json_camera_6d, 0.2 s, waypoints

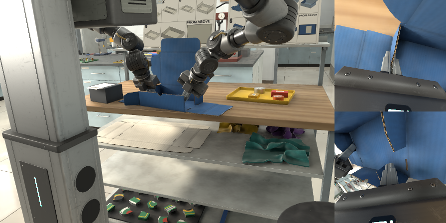R 63 -42 1141, -39 69 62, 73 63 -25, 0. L -64 -69 1303, 33 69 65, 83 12 -54, 2. Base. Camera 331, -5 -95 -29
{"right": {"position": [0.063, -0.042, 1.141], "rotation": [0.560, -0.356, 0.748, 0.734, 0.633, -0.248], "gripper": 0.000}, "left": {"position": [-0.064, -0.069, 1.303], "rotation": [0.450, -0.716, 0.534, 0.831, 0.118, -0.543], "gripper": 0.002}, "base": [0.000, 0.000, 0.000]}

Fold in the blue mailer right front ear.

{"right": {"position": [0.073, -0.042, 1.140], "rotation": [0.561, -0.356, 0.747, 0.733, 0.633, -0.248], "gripper": 0.000}, "left": {"position": [-0.065, -0.059, 1.305], "rotation": [0.454, -0.712, 0.536, 0.830, 0.120, -0.544], "gripper": 0.000}, "base": [0.000, 0.000, 0.000]}
